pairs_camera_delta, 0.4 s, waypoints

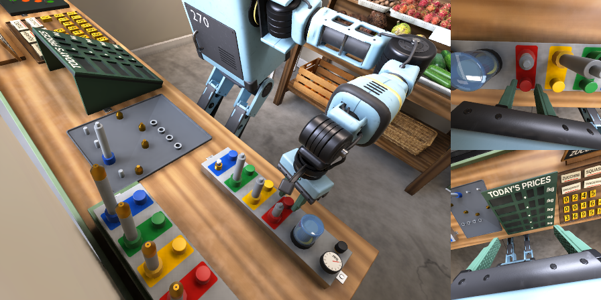R -402 -516 676, -12 67 73, -68 -59 43, 110. L 157 119 619, -12 67 73, -53 -67 52, 36. Base. Camera 575, 12 -67 -73

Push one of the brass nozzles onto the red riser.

R: position x=+0 y=+0 z=+0 | L: position x=-23 y=-72 z=+5 rotation rx=+0.0 ry=+0.1 rz=+0.0 | base forward=+0 left=+0 turn_left=+0.0
